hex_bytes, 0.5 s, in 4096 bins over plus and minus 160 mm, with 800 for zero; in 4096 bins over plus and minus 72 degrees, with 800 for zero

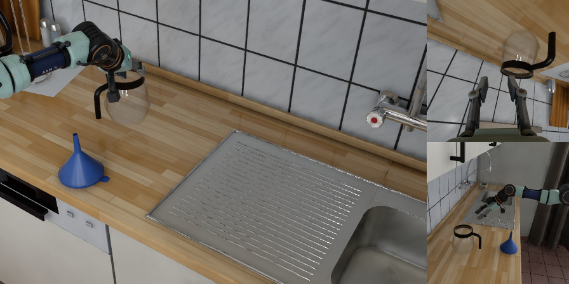R -191 683 1172, 24 69 68, -96 25 9, 40. Base. Camera 886, 2 61 79, 100 -3 0

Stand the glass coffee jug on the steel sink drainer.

72787A8AE8087B88BF959800800800
